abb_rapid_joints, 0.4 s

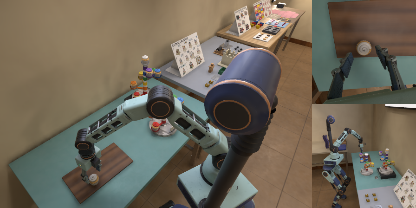R joints -53 45 9 85 -12 47 37, 343 497 97, 7 4 -100, 50 -86 1, 66. Torso joints 326. Base. Camera -244 498 996, 66 -39 -64, -48 -88 4
MoveAbsJ [-52.8,44.8,9.3,85.3,-12.5,47.0,37.2], vmax, fine, tool0;
g_MoveTo 66.0;
Set_torso [325.8];
Set_base [0.0,0.0,0.0];

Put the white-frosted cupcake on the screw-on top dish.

MoveAbsJ [-52.8,45.5,9.2,85.5,-12.6,45.9,37.3], vmax, fine, tool0;
Set_base [0.1,-0.1,0.0];
